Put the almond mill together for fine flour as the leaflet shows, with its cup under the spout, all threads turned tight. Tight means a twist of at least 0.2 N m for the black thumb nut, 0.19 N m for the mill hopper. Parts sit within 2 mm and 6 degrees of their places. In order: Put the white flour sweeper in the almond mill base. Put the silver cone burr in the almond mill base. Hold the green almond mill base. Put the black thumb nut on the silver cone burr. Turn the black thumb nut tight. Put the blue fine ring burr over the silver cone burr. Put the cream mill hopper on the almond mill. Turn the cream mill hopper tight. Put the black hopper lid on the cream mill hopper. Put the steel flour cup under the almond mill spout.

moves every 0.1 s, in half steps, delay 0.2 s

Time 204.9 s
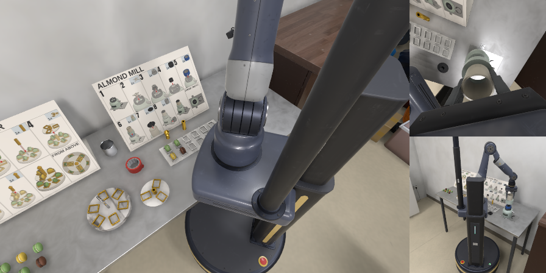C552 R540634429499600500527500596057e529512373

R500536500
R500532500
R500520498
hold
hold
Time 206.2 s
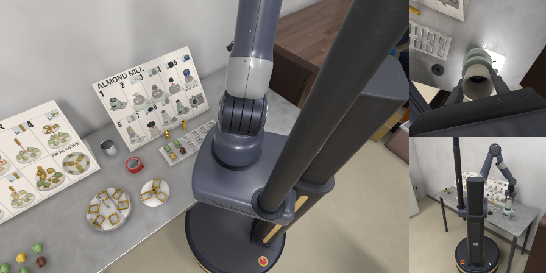C552 R541645428500600500528500596057e531516383

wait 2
R502498498500500504500
R504500498501500508500
R506500497503500512500
R508500497503500512500
R508500495503500512500
R504502498503500508500
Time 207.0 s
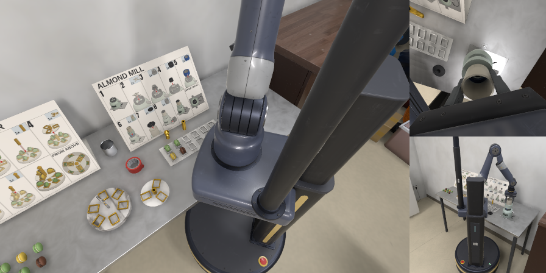C552 R542645428494600501528500596057e533516383

R500504498
R496504500500500498500
R490502503
R490502503497500494500
R492504501497500490500
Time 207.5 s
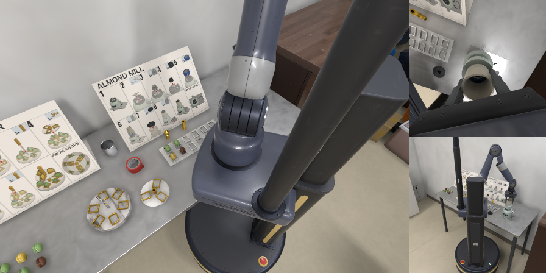C552 R542646428490599503528500596057e535516383

R492506501497500488500
R494506501499500490500
R498506500499500492500
R500508500
R500508500
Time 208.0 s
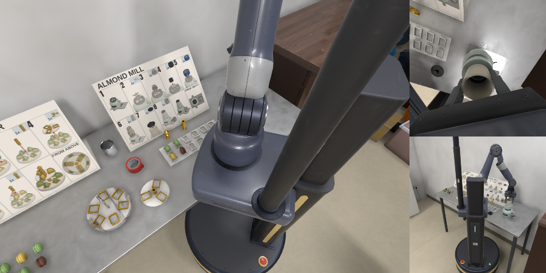C552 R541648428499600500528500596057e532516385

R500508500
R500508500
R500500500
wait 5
R500500500500544500500
R500502500500588500500
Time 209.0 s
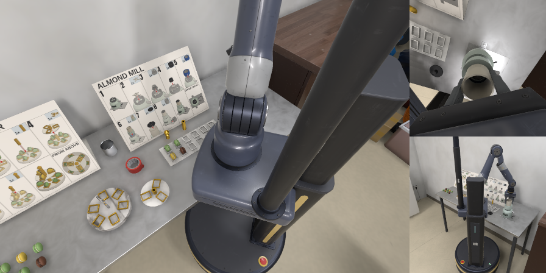C552 R541649428500600500528500596057e532517386

R500502500500602500500
R500502500500604500500
R500502500500606500500
R498502498500606500500
R498502498500606500500
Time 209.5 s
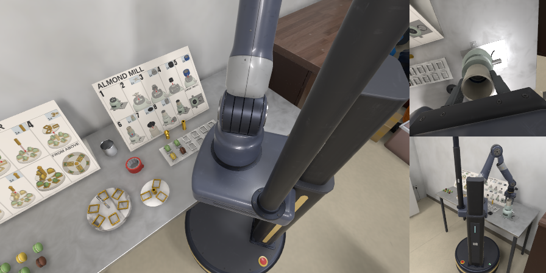C552 R541649428500600500584500555057e532517387

R498502498500606500500
R498502498500604500500
R498502498500604500500
R498502498500604500500
R498502498498604500500
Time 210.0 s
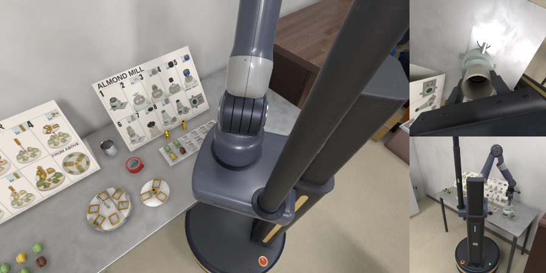C552 R541649428500600500592500460057e532517387

R498502498498606500500
R498502498498604498500
R498502498498604498500
R498502500498604500500
R498502500498606500500
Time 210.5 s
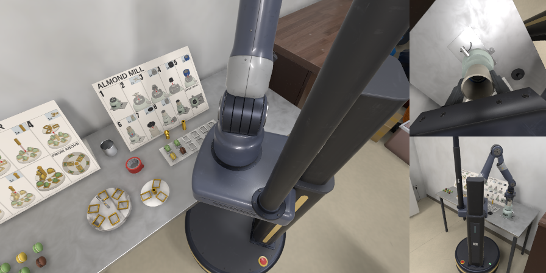C552 R541649428500600500517500401057e532517387

R498502500498604500500
R498502500498604500500
R498502500498604500500
R498502500498602500500
R498502500498596500500
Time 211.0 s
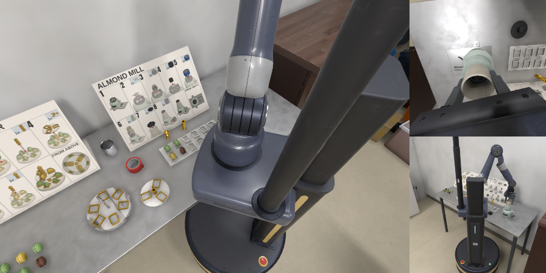C552 R541649428500600500427500432057e532517387

R498502500498560500500
R498502500498522500500
hold
hold
R500500500500500500500
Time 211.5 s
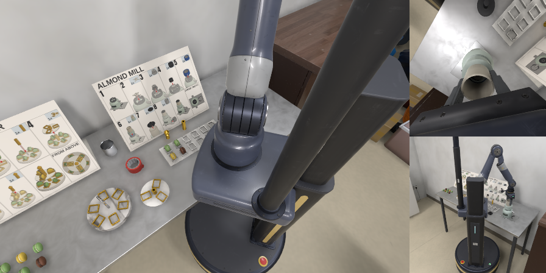C552 R541650428500600500400500491057e532517387

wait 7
R500500500500500500510
hold
R498500500500498500500
hold
hold
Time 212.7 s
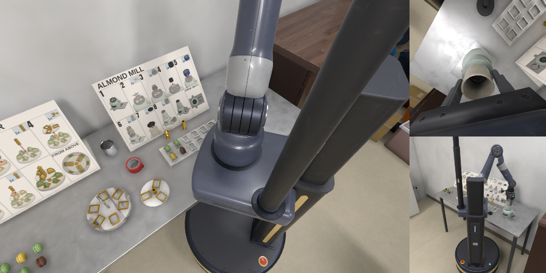C552 R541650428500600500400500492067e532517387

R500500498500472500500
R500500498500428500500
R500500500500400500500
R498500500500394500500
R498500500500392500500
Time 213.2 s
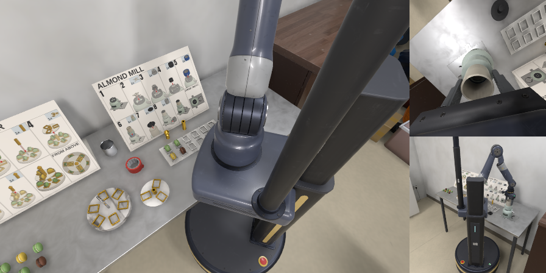C552 R541650428500600500409500458067e532517387

R500500498498392500500
R500500500498390500500
R500500500500392500500
R500500498500394502500
R500500498500394502500
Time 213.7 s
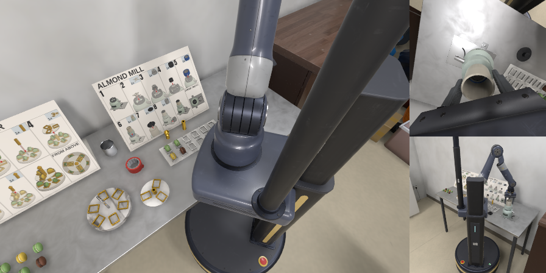C552 R541650428500600500489500401067e532518387

R500500500500392500500
R498498500500392500500
R498498500500392500500
R500500500500394500500
R500500498500394500500
